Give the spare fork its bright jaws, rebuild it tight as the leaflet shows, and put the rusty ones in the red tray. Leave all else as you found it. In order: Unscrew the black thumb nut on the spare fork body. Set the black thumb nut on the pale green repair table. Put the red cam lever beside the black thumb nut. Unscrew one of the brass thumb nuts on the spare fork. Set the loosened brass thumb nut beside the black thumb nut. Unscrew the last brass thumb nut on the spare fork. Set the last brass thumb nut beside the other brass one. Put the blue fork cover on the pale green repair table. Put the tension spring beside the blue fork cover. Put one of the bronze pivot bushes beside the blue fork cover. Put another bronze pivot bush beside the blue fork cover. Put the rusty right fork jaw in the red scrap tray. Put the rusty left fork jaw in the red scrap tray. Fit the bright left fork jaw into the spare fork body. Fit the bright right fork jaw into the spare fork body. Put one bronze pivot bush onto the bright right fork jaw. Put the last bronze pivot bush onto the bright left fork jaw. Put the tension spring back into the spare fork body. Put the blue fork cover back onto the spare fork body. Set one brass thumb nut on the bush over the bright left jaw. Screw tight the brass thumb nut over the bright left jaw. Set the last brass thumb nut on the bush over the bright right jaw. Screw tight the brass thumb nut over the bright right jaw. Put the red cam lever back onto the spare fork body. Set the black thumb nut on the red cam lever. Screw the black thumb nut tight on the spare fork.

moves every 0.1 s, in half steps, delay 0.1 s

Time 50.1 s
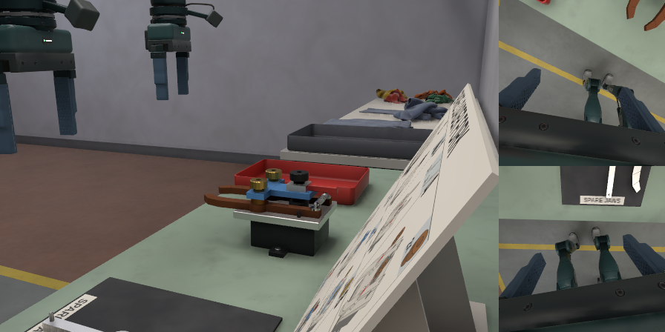C514 R437526383500600500482500402110e405488318 L463520470499600501482501402110e408451518

hold
B501501500
B502504498
B504508496
B507512495
B509516493
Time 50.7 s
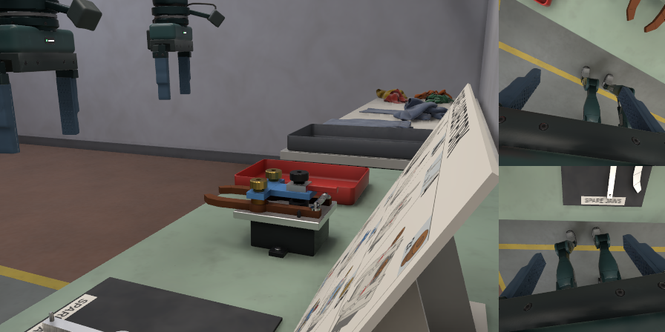C514 R438526384500600500481500402110e406488319 L465520471500600501481501402110e410451519

B511520491
B512523490
B514526489
B516528487
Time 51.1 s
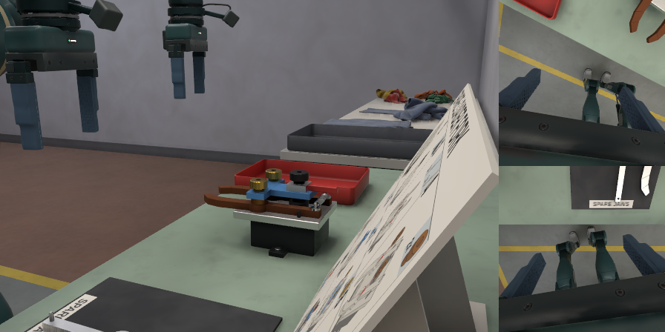C514 R443526389500600500479500402110e410488324 L472520475500600501479501402110e418451524

B518531486
B519533485
B520535484
B520536484
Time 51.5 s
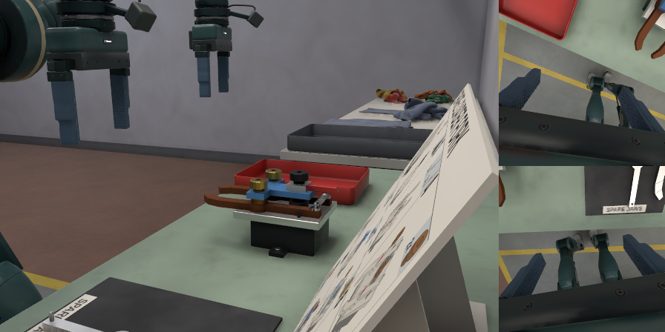C514 R452526396500600500474500403110e416488333 L485520481500600501475501403110e433451533

B521537484
B521537483
B521537483
B521537483
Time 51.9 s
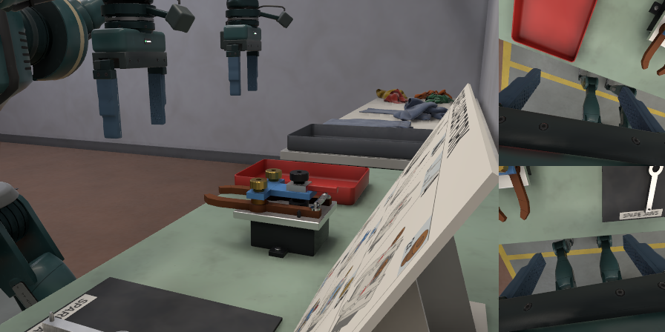C514 R463526405500600500470500405110e423488343 L500520488500600501470501405110e451451542

B521537484
B520536484
B519534485
B518532485
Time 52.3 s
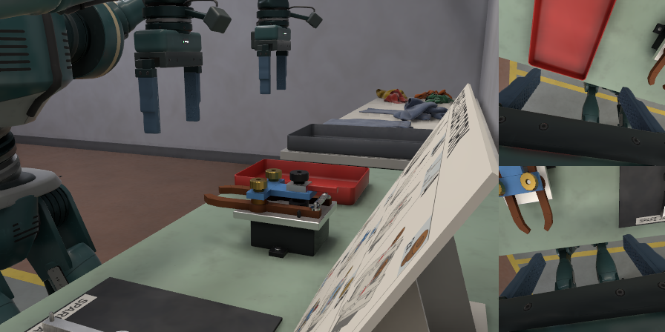C514 R474526413500600500465500406110e432488353 L515520493499600501465501406110e469451550

B517530486
B515527488
B513524490
B512521491
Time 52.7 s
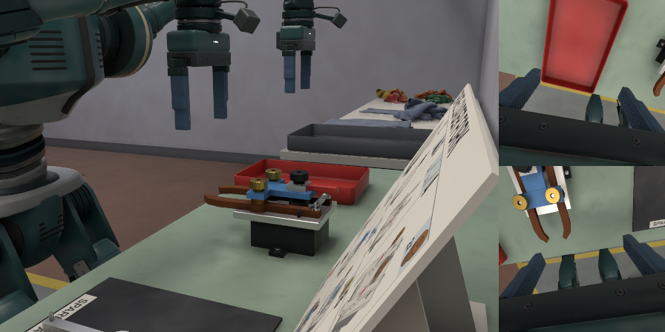C514 R484526418500600500461500408110e439488361 L528520497499600501461501408110e484451556

B510517492
B508513494
B505510495
B503506497
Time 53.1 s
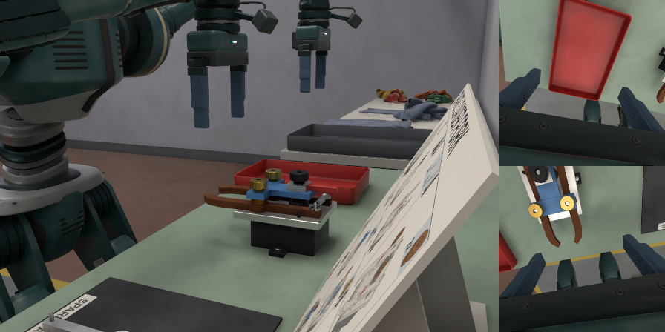C514 R490526422500600500459500409110e443488365 L536520500499600501459501409110e493451559

hold
hold
R500500500500504500460
R506500500500528500460e497474500
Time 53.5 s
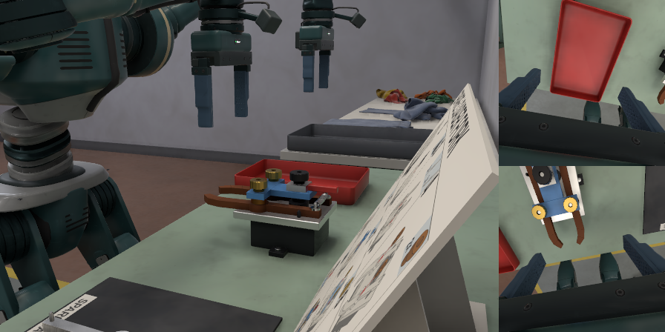C514 R490526422500600500458500409110e444488366 L537520500500600501458501409110e495451560

R510500499500556500460
R514498498500582500460
R517500498500598500460
R520500498500606500463
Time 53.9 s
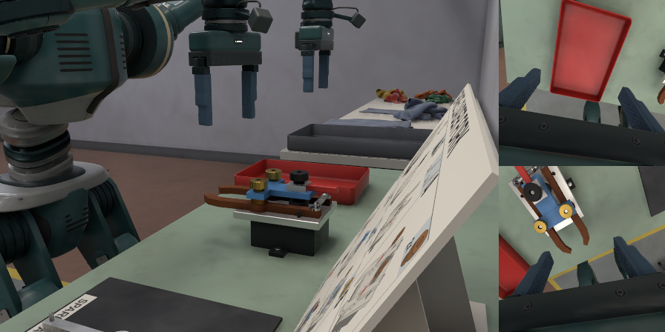C514 R492525422500600500427500431081e444484366 L537520500500600501458501409110e495451560

R521500499500608500500
R526500498500608500500
R528500498500608500500
R531500499499608499500
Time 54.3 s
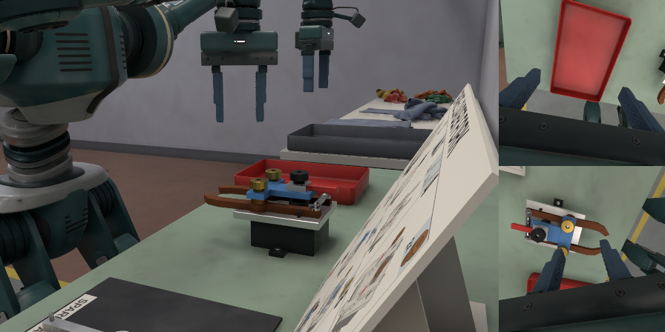C514 R497525422500600500400500505045e446483368 L537520500500600501458501409110e495451560

R534500499499608499500
R538500497500608500500
R540502496500608500500
R540504496500610500500
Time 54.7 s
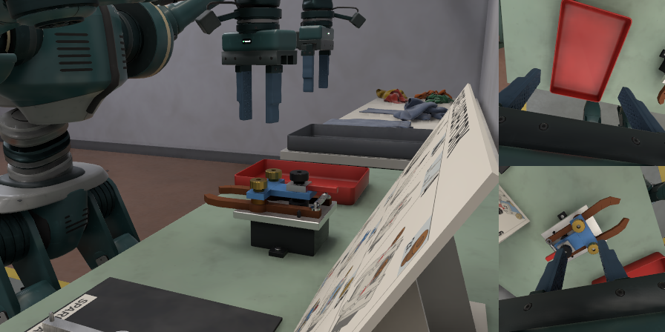C514 R505525421500600500436500577044e449481372 L537520500500600501458501409110e495451560

R538504497499608499500
R537508499499608499500
R534512499500608500500
R527516500500608500500
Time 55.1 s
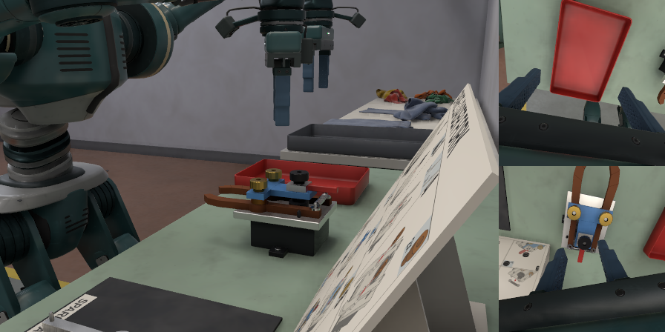C514 R513527421500600500513500599044e453481377 L537520500500600501458501409110e495451560

R520518498500608500500
R516520499500608500500
R513520499500608500500
R507520499500608500500
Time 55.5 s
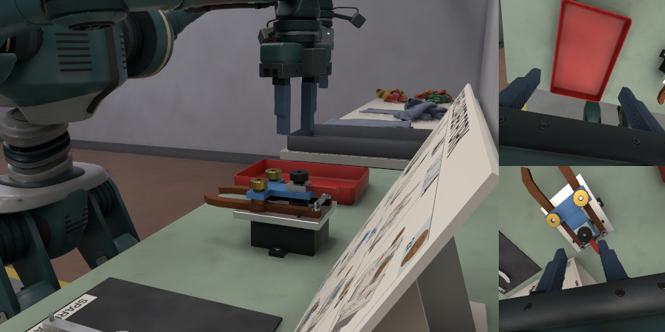C514 R518530420500600500581500559044e455482380 L537520500500600501458501409110e495451560

R504518499500606500500
R503514500499590501500
R501510501499570501500
R500506500500540500500
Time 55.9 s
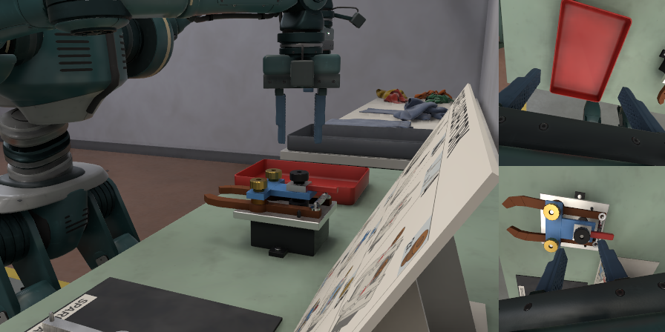C514 R519534420500600500599500487044e455483381 L537520500500600501458501409110e495451560

hold
hold
hold
R500514500
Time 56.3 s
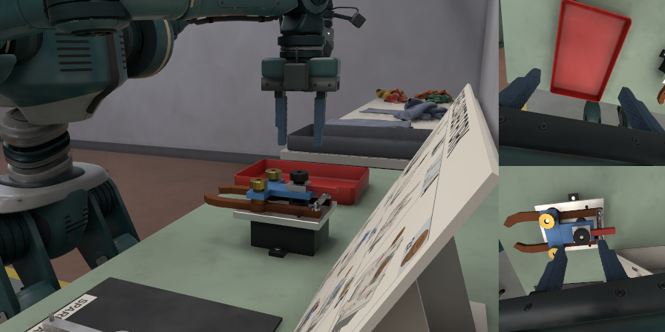C514 R519535420500600500595500469044e455484381 L537520500500600501458501409110e495451560

R500530500
R500540500
R500542500
R499540501
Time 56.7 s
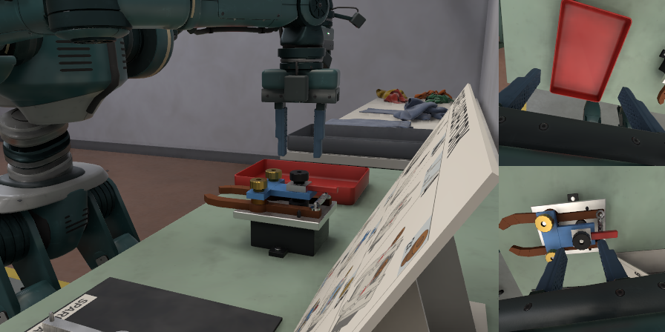C514 R519541420500600500595500470044e456486381 L537520500500600501458501409110e495451560

R500536500
R500528500
R500518500
R500510500
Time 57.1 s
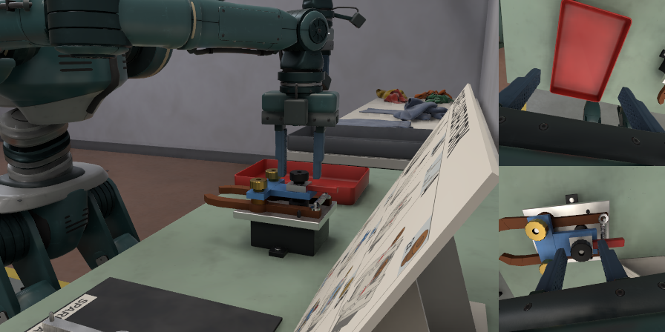C514 R519548420500600500595500470044e456490381 L537520500500600501458501409110e495451560

hold
hold
hold
R500498500500500500477
hold
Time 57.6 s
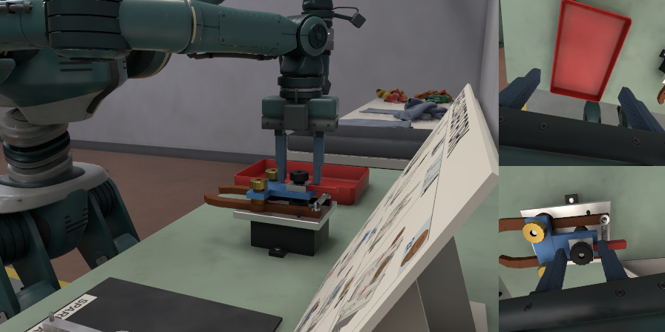C514 R519550420500600500595500470044e456491381 L537520500500600501458501409110e495451560

hold
hold
hold
hold
R500500500500474500500
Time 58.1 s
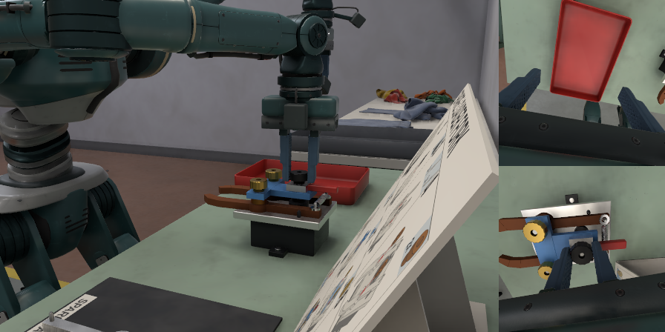C514 R519549420500600500595500470029e456491381 L537520500500600501458501409110e495451560

R500500500500426500490
R500500500501392499500e501492499
R500500500501382499500
R500500500501382499500
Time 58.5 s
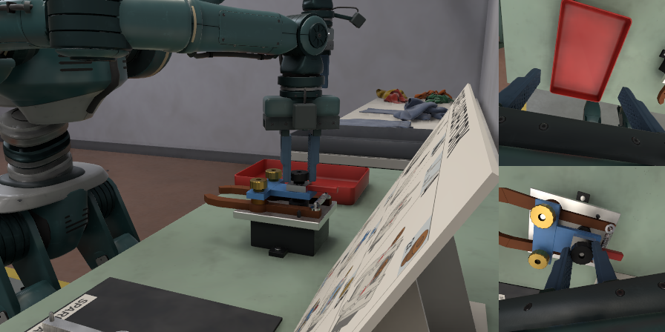C514 R519549420500600500599500516029e456490381 L537520500500600501458501409110e495451560

R500500500500382497500
R500500500500382497500
R500500500501382499500
R500500500501382499500
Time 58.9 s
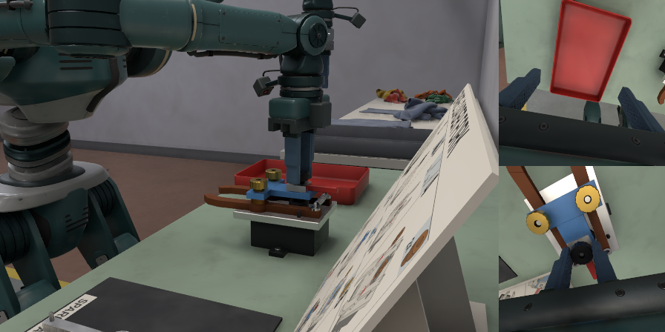C514 R519549420500600500550500587029e456490381 L537520500500600501458501409110e495451560

R500500500501382499500
R500500500501380499500
R500500500501380499500
R500500500503382500500
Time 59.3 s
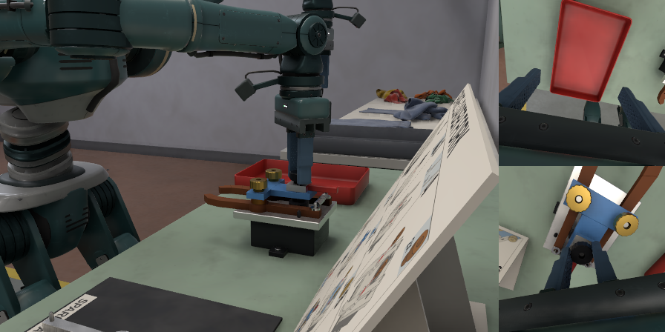C514 R519549420500600499463501593029e456490381 L537520500500600501458501409110e495451560

R500500500503382500500
R500500500503382500500
R500500500501382501500
R500500500500382500500
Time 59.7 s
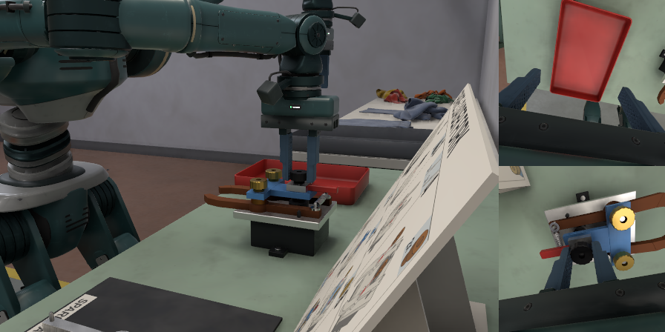C514 R519549420500600500405500530029e456491381 L537520500500600501458501409110e495451560

R500500500500382500500
R500500500500382500500
R500500500500382500500
R500500500500382500500
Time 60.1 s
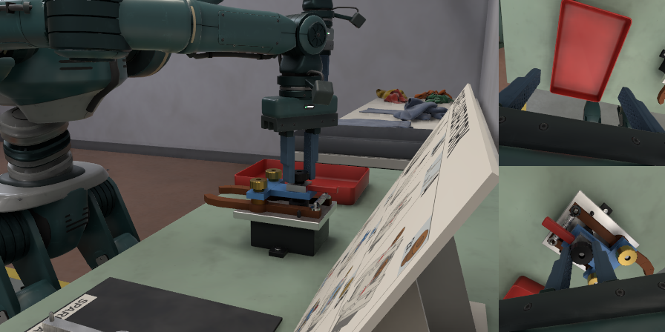C514 R519549420500600500417500445029e456491381 L537520500500600501458501409110e495451560

R500500500500382500500
R500500500500382500500
R500500500500380500500
R500500500500408500500
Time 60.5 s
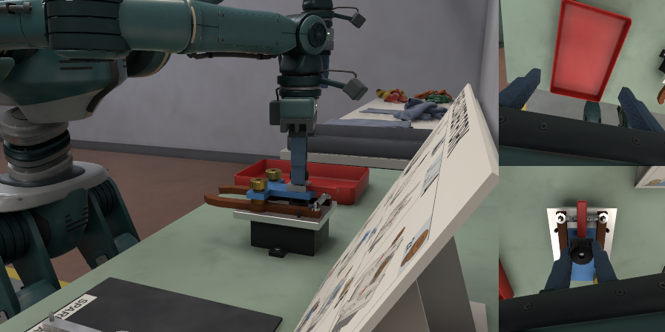C514 R519549420500600500490500400029e456491381 L537520500500600501458501409110e495451560

R500500500500456500500
hold
hold
R500500500500550500511
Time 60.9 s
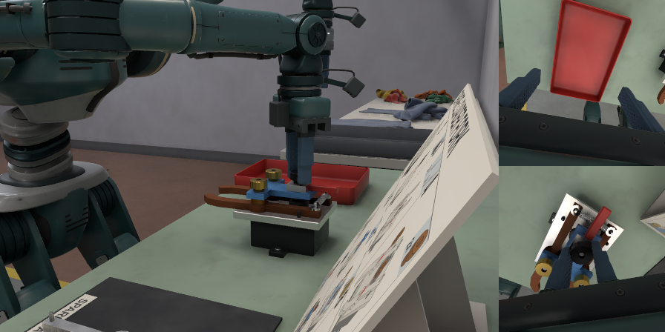C514 R519549420500600500532500405029e456491381 L537520500500600501458501409110e495451560

R500500500500598500500
R500500500500616500500
R500500500500618500500
R500500500500618500500e499494499
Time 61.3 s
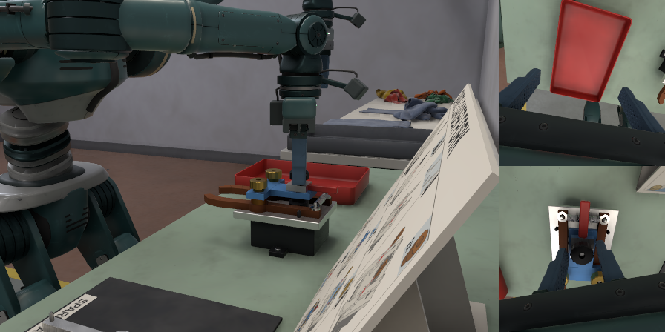C514 R519549420500600500475500403040e456491381 L537520500500600501458501409110e495451560

R500500500500618500500
R500500500500618500500
R500500500500618500500
R500500500500618500500
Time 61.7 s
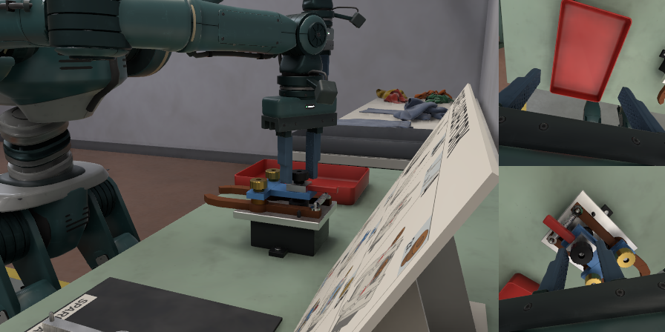C514 R519549420500600500409500459040e456490381 L537520500500600501458501409110e495451560

R500500500500618500500
R500500500500618500500
R501500499500618500500
R500500500500618500500
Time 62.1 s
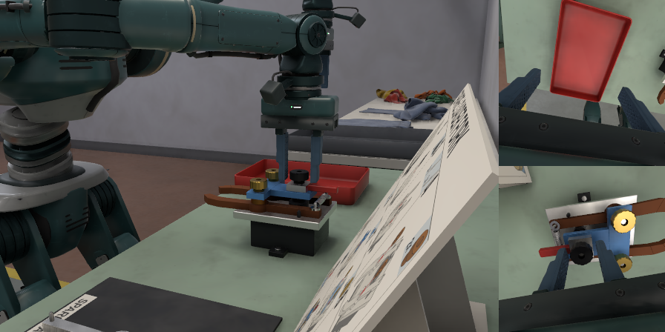C514 R519549420500600500411500545040e456490381 L537520500500600501458501409110e495451560

R500500500500618500500
R500500500500618500500
R500500500500620500500
R500500500500618500500
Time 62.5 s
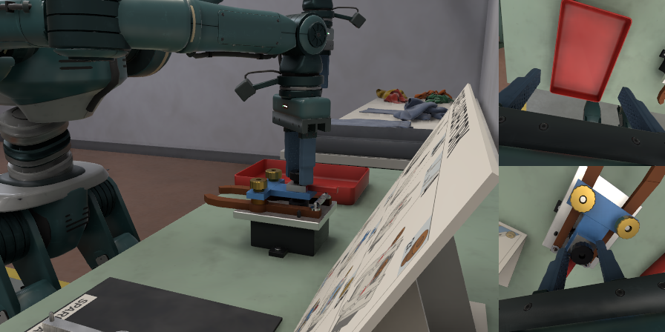C514 R519549420500600500479500598040e455491380 L537520500500600501458501409110e495451560

R500500500499618501500
R500500500499618501500
R501500501500618500500
R500500500500618500500
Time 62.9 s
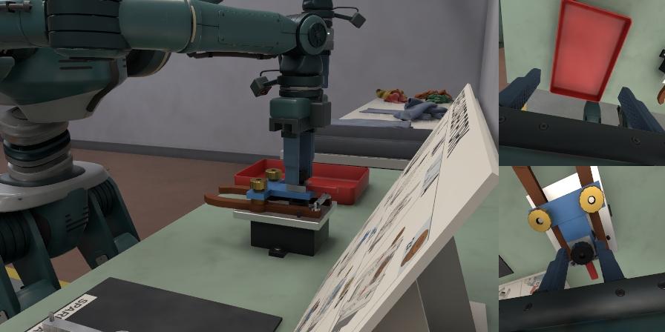C514 R519549420500600500563500578040e456491381 L537520500500600501458501409110e495451560

R500500500500618500500
R500500500500618500500e500492500 Le500500500
R500500500500610500500
R500500500501568501500
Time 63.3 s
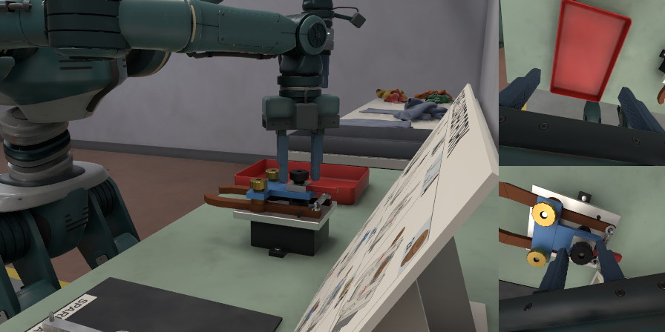C514 R519549420500600500600500500040e456490381 L537520500500600501458501409110e495451560

R500500500501524501500
R500500500
hold
R500500500500500500482
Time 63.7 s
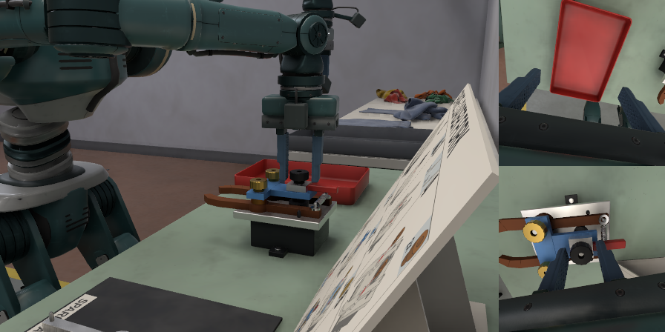C514 R519549420500600500595500469040e456490381 L537520500500600501458501409110e495451560

hold
hold
R500500500
R500500500500492500500
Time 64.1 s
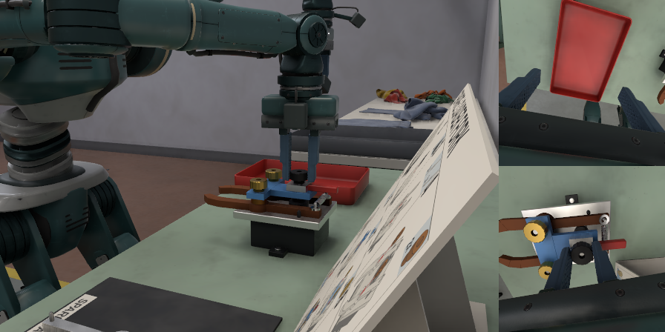C514 R519549420500600500595500469029e456490381 L537520500500600501458501409110e495451560

R500500500500450500500
R500500500499406499500
R500500500499386499490
R500500500500382500500
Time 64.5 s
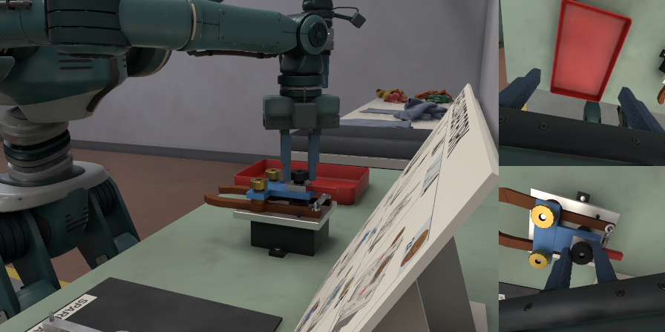C514 R519549420500600500599500516029e456490381 L537520500500600501458501409110e495451560

R500500500501382499500
R500500500501382499500
R500500500501382499500
R500500500501382499500
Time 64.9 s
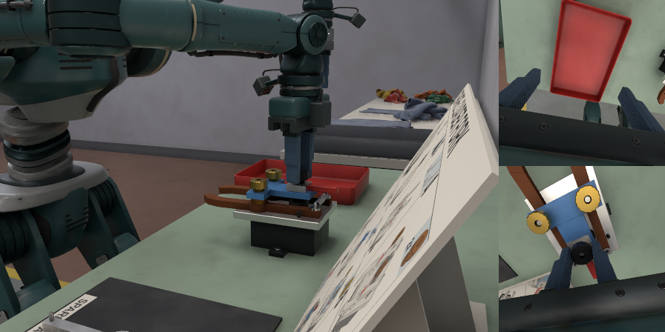C514 R519549420500600500550500587029e456490381 L537520500500600501458501409110e495451560

R500500500501382499500
R500500500501380499500
R500500500501380499500
R500500500503382500500
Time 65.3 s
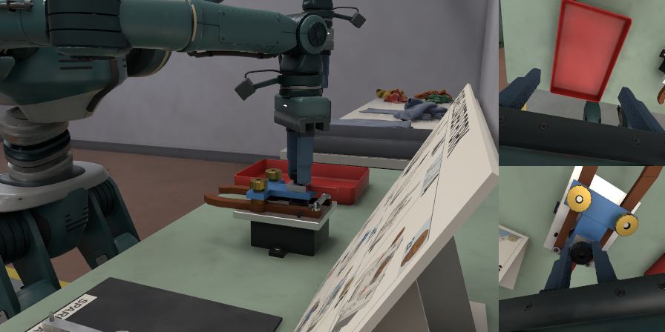C514 R519549420500600499463501593029e456490381 L537520500500600501458501409110e495451560

R500500500503382500500
R500500500501382501500
R500500500501382501500
R500500500501382501500
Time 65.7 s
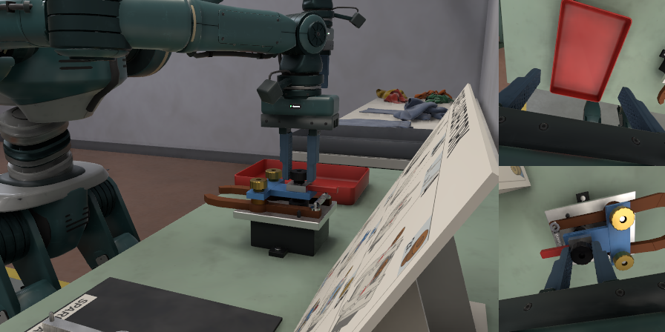C514 R519549420500600499405501530029e456491381 L537520500500600501458501409110e495451560

R500500500501382501500
R500500500501382501500
R500500500501382501500
R500500500500382500500
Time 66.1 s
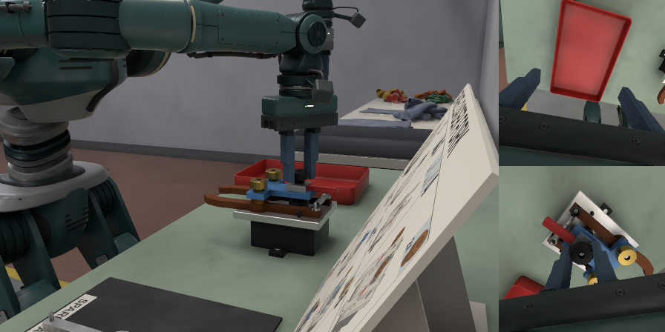C514 R519549420500600500417500445029e456491381 L537520500500600501458501409110e495451560

R500500500500382500500
R500500500500382500500
R500500500500380500500
R500500500500388500500
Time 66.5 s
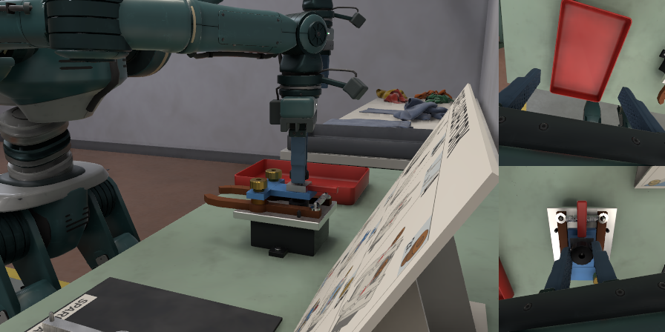C514 R519549420500600500491500400029e456491381 L537520500500600501458501409110e495451560

R500500500500432500500
R500500500500476500500
hold
hold
